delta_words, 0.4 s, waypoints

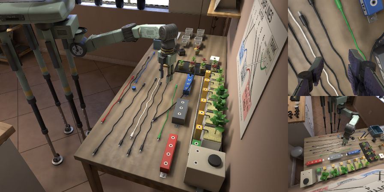R 108 598 899, 0 100 0, 73 0 -69, 40. Base. Camera 724, -1 63 78, 100 1 0

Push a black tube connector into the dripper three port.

R right 0 B484429500
